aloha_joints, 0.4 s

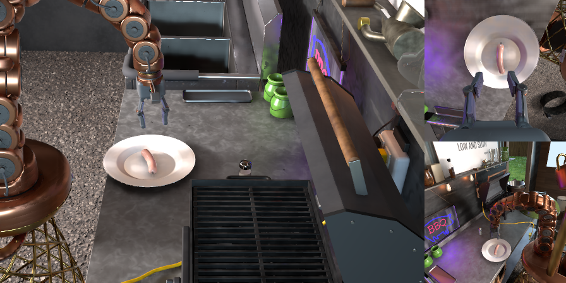R joints -14 2 -17 28 38 20 76, 423 164 162, 5 0 -100, -97 -24 -5, 50. Torso joints 622. Camera 513 -1240 995, 5 84 -54, 100 -3 3
[-0.252, 0.043, -0.296, 0.497, 0.670, 0.350, 1.328, 0.52, 0.622]

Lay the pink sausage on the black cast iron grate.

[-0.332, 0.074, -0.290, 0.511, 0.707, 0.321, 1.338, 0.52, 0.622]
